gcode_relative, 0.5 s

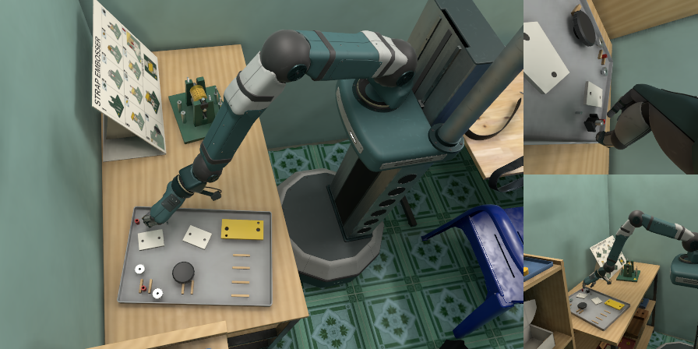R 701 137 52, 46 -33 -82, 67 74 8, 20, tips 15 22 124, 15 71 126, 6 43 74. Base. Camera 580 617 1083, -17 -46 -87, -97 21 8

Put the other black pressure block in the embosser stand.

G91 G1 X-0.1 Y1.2 Z-0.9 A0.0 B0.0 C0.0 S20.5
